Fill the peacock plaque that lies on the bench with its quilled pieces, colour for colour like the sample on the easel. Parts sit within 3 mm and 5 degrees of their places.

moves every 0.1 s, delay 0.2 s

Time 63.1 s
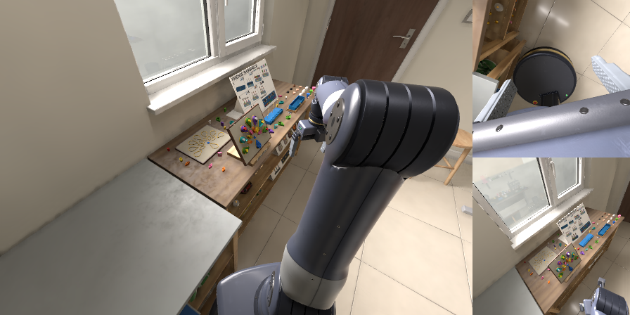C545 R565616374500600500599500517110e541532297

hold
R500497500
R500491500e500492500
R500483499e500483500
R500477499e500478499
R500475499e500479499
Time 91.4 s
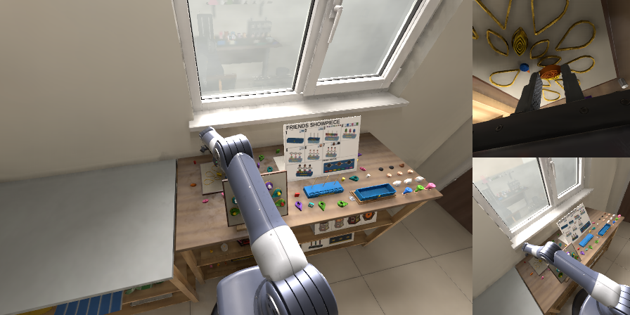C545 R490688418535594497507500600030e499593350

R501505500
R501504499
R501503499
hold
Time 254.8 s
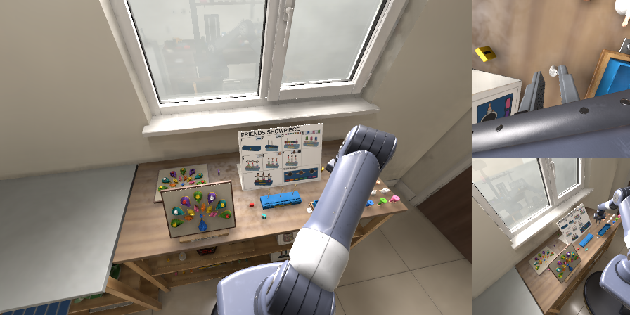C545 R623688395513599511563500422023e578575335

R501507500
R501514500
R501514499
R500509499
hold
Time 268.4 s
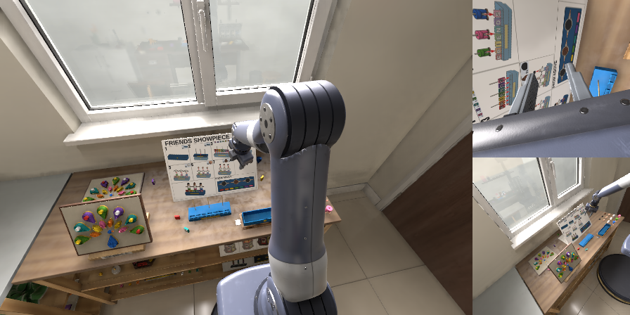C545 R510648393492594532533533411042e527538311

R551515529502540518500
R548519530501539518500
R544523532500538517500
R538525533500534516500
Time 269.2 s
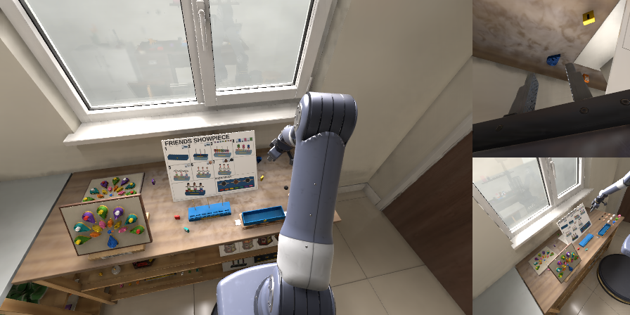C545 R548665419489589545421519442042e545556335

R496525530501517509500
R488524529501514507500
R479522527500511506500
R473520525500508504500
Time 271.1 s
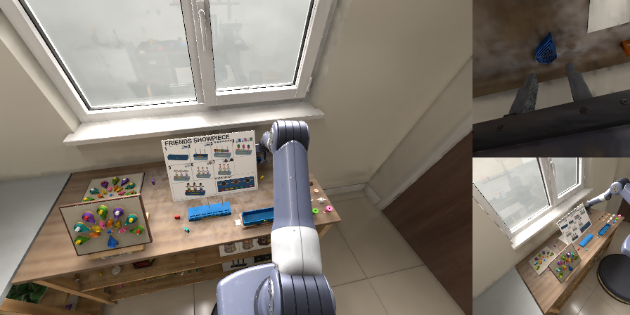C545 R534688446490586549402501479042e537581352

R501510498500501501500
R501514499
R501514499
R501511499
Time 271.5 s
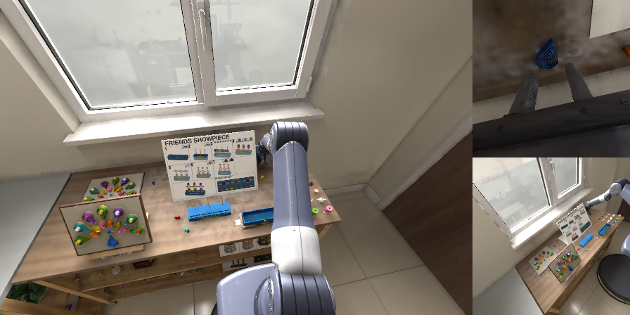C545 R534692445490586549402500479042e537584354

R501506499
hold
hold
R500499499500500500484
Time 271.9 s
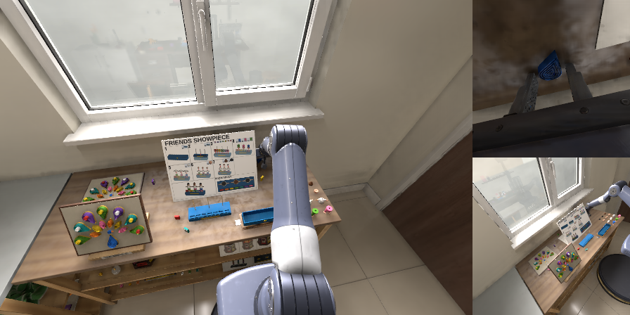C545 R535695445490586549402500479042e537586354

hold
hold
hold
hold
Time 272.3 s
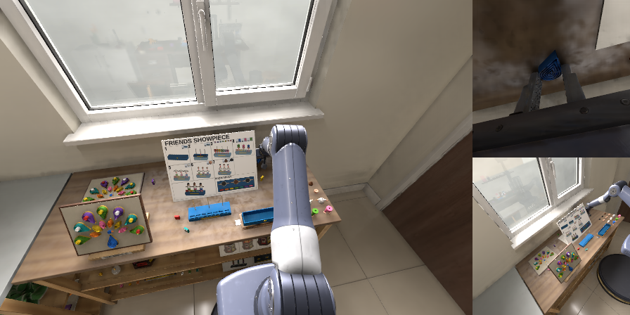C545 R534695445490587549402500479031e537586354

R500499500500500500494
hold
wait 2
R501494499
R501489499
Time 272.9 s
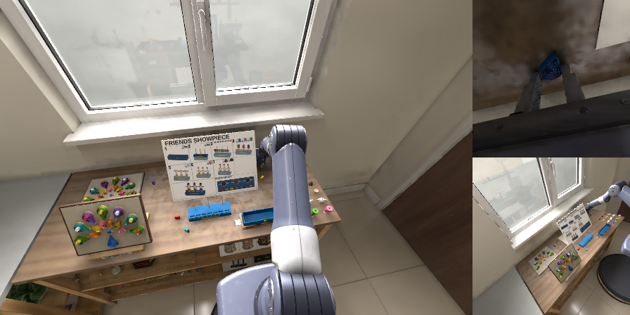C545 R534695445490587549402500479031e537586355

R503485499500499501500
R506487498499498504500
R517490496499496512500
R527493494499493519500
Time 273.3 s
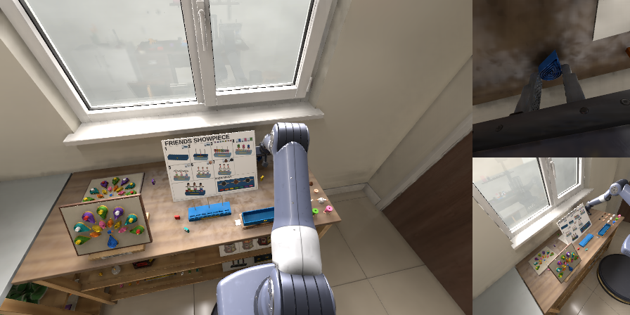C545 R536690445487587548402497478031e539583353

R533495491500490521500
R533495488502489518500
R527490485504491510500
R519484482504493501500
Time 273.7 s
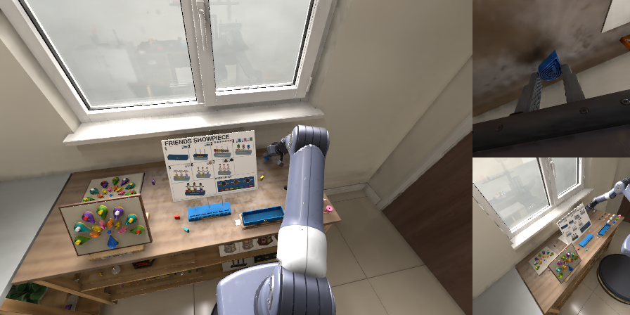C545 R548688441458579545411471466031e556588352

R508474478504495490500
R501465474504497482500
R494458470503500479500
R491455467502503480500
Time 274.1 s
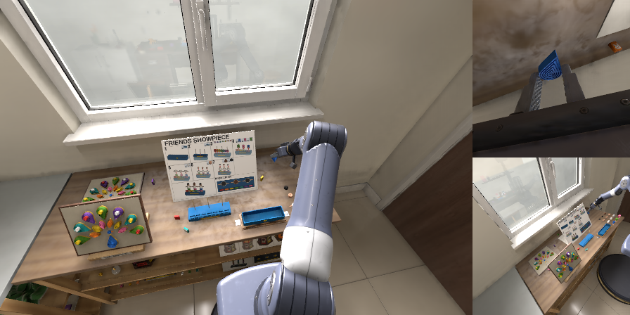C545 R553677432463580547411484457031e556573345

R489453465500506485500
R487452464499509491500
R486455465498511497500
R485457465498511501500
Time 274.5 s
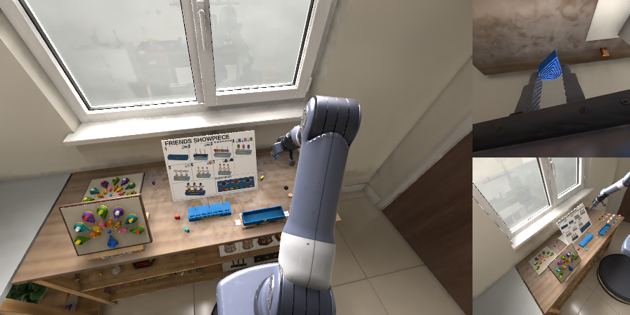C545 R549658418485586550407505464031e545550328

R487465470498509503500
R489474477498507503500
R493484486499505502500
R496492492
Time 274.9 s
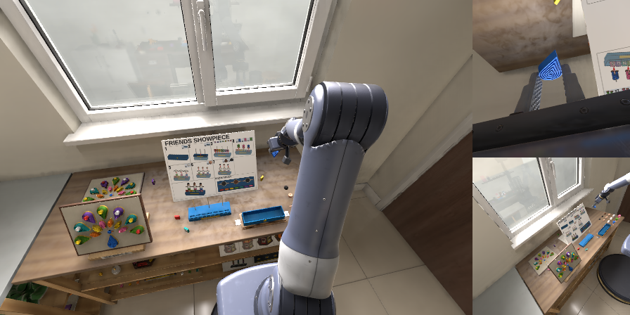C545 R543642405490586549403501477031e539538312

R498496496500501501500
hold
hold
hold
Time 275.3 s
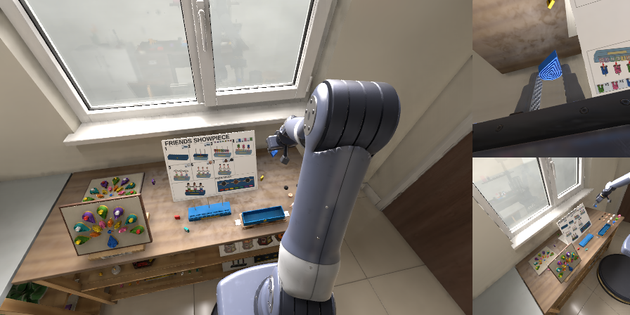C545 R542640403490586549402500480031e539537309

B500504500
B500512500
B500522501
B500530501
B500538501
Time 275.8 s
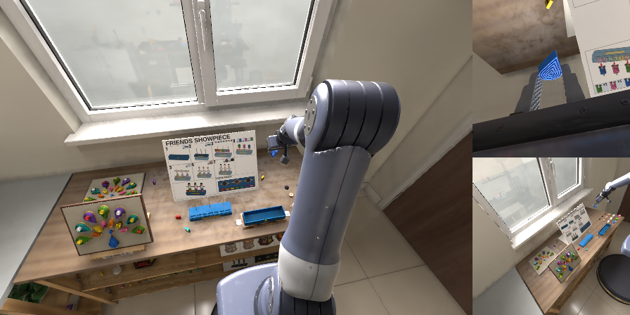C545 R542640403490586549402500480031e537537309

B500545501
B500553501
B500557501
B500561502
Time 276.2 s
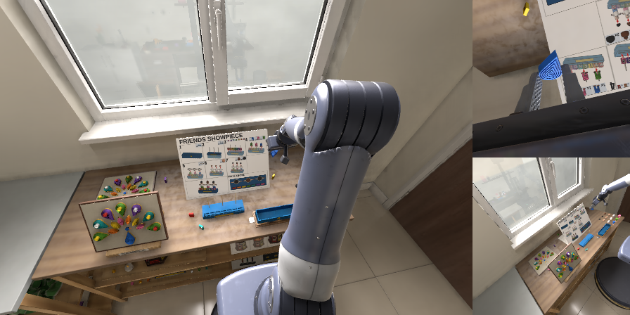C545 R542640403490586549402500480031e535537308

B500565502
B500568502
B500570502
B500568502
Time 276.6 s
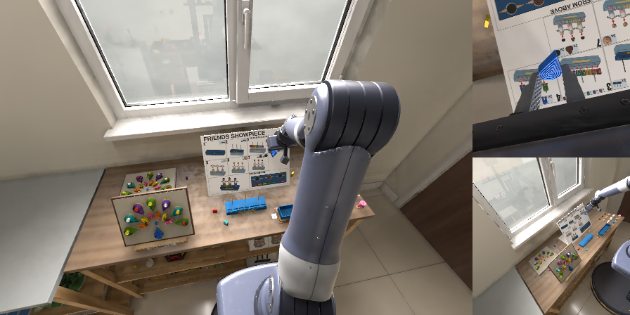C545 R542640403490586549402500480031e534537308

B500569502
B500565502
B500563501
B500557501
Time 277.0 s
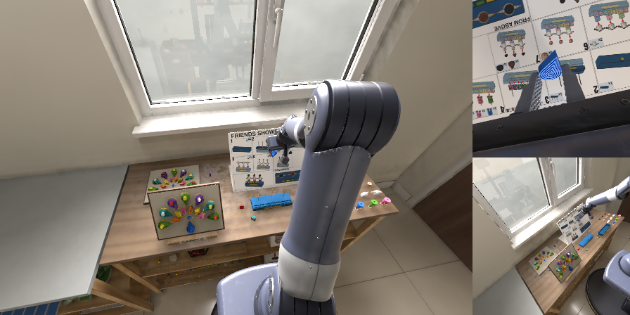C545 R542640403490586549402500480031e535537308

B500552501
B500545501
B500537501
B500530501
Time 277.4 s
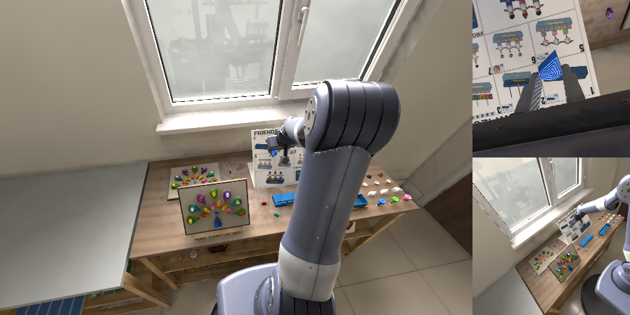C545 R543640404490586549402500480031e537537309

B501522501
B501513501
hold
hold
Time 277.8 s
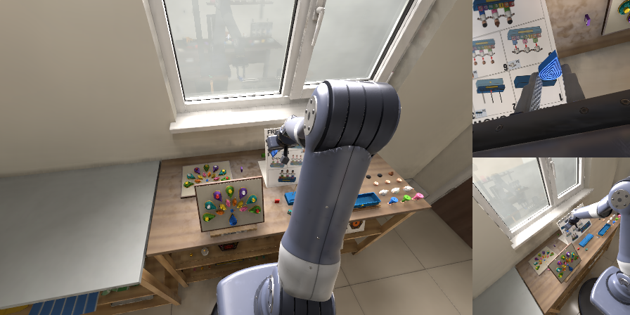C545 R542640404490586549402500480031e539537309

R497500499499495497500 B500500500
R490500498498489492500
R482500496496479486500
R476500494494470482500
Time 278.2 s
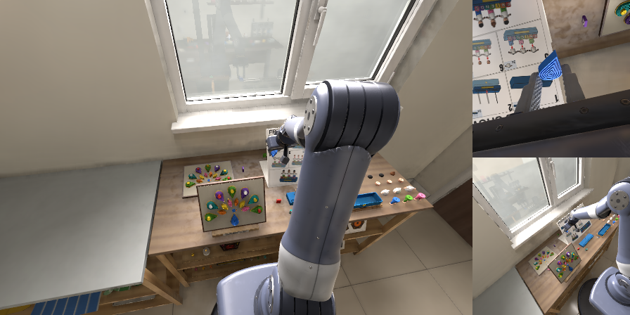C545 R541640403490587548403503474031e537537309

R471501494492464480500
R469501494490461479500
R469501494490460480500
R469501493489459483500
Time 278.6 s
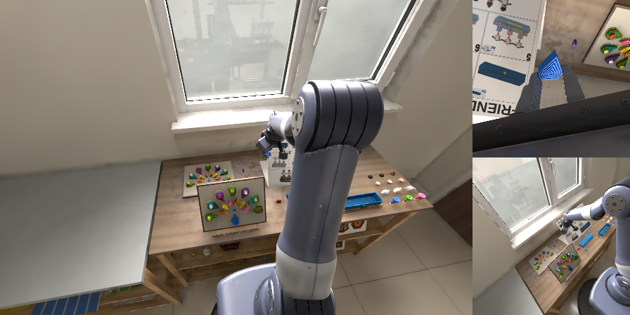C545 R530641401496593535430522432031e532538312

R469500493488458485500
R468500493487458486500
R468500493486457488500
R469500494485458490500
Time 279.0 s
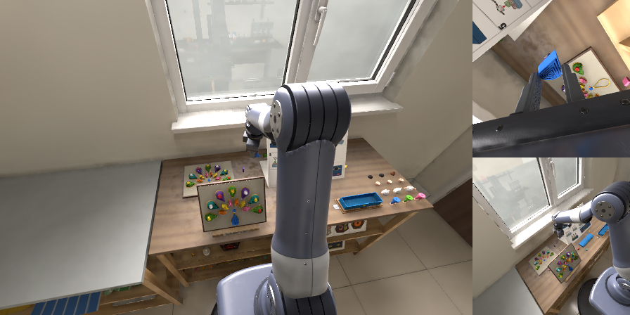C545 R516641399504598518491519402031e524541317

R469500494484457492500
R469500493484457494500
R469499493483457497500
R469499493482458498500
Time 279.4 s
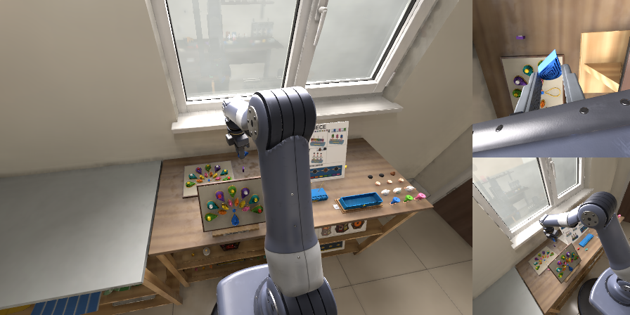C545 R502641396512599500554494416031e516547323

R468499493481458500500
R468499493480458502500
R469500493479458504500
R470503493479459505500
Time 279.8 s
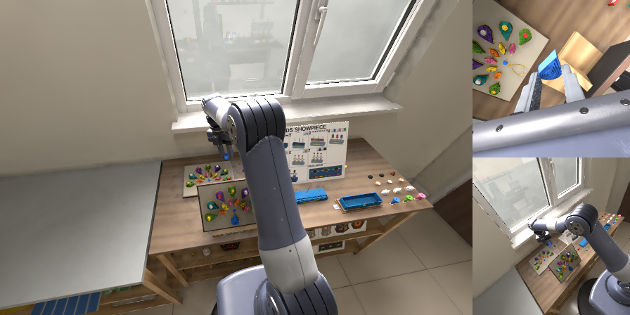C545 R488641393519597483592476470031e506557331

R471517493479462507500
R473534494480465508500
R480549496484473506500
R487558497489482505500
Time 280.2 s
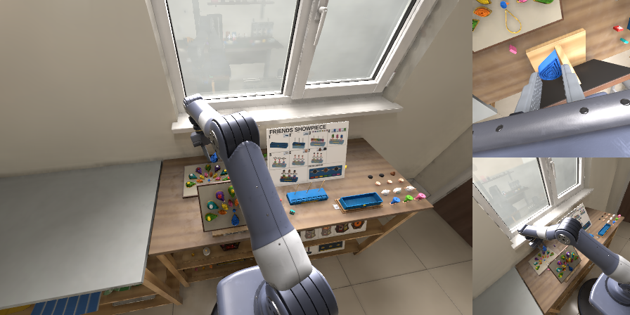C545 R474646391526591467593486534031e496573339

R493562498494490504500
R496559498497494502500
R497550499498497501500
R499539499500499501500
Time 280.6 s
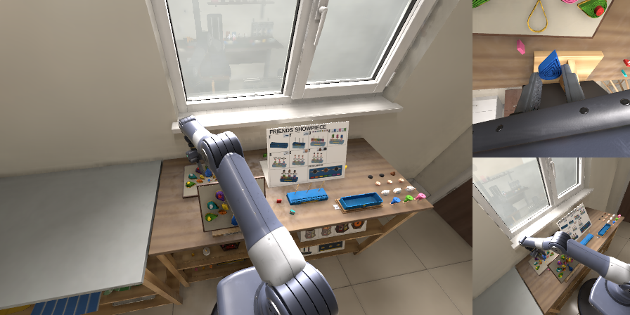C545 R469672390530587460582498557031e490592345

R501525500
R501512500
R501505499
hold
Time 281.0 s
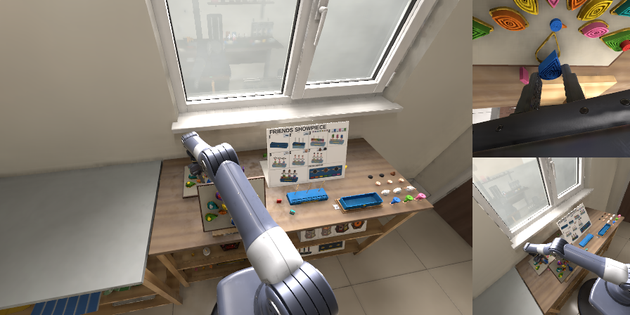C545 R468687390530586460581499559031e489600347

hold
hold
R501502500500501500500
R501506501500502500500
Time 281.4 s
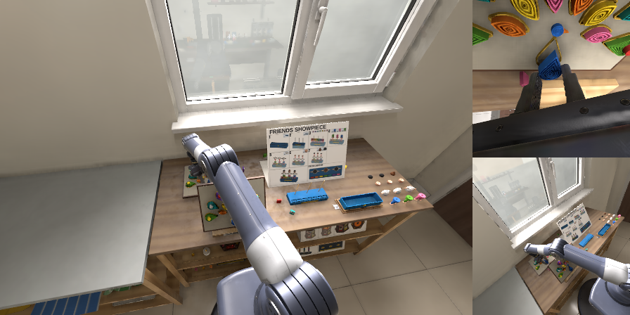C545 R468688390530587460581499559031e489600347

R501507501
R501506500
R501504499
R501503499
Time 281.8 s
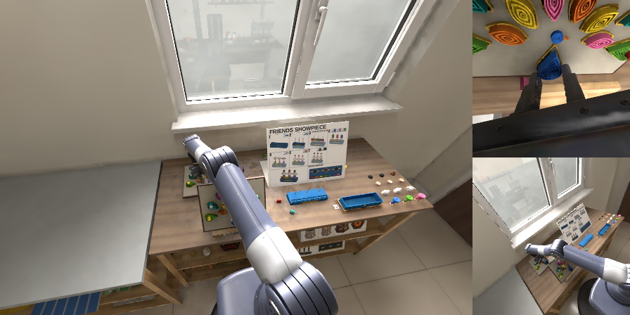C545 R468690390529586459582499557031e489603347

hold
hold
R501499499500500500515
R501499499500500500506
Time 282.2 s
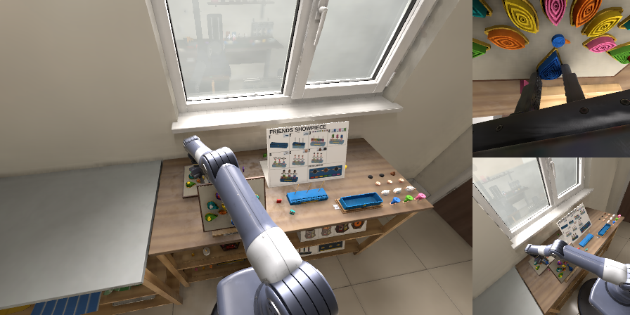C545 R468691390529586459582499557031e489603348

hold
hold
R501498500
R501493500
R503485500501500501500
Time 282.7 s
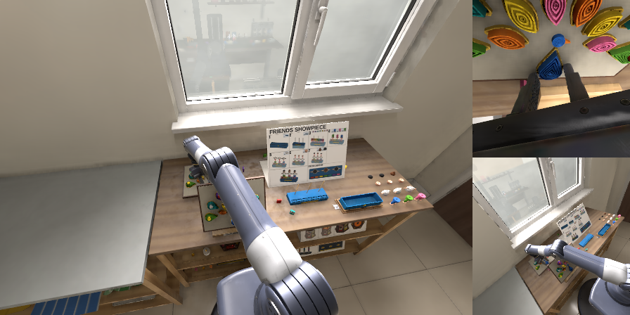C545 R468691390529586459582499557037e489603348

R513477502503500503500
R526471505506500505523
R539470508509500506500
R547472510511500508500
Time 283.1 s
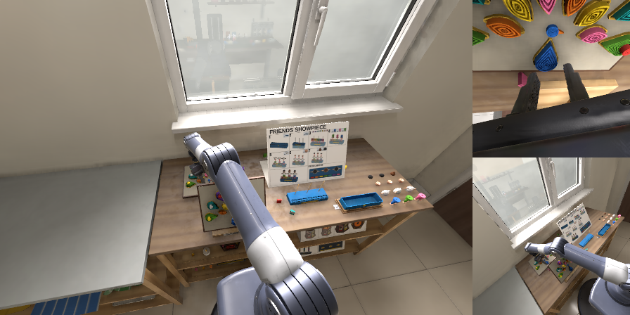C545 R472684391527589462582500557037e493590346

R551474511512500509500
R549477511512500508500
R541481509510500506500
R530486506507500505500
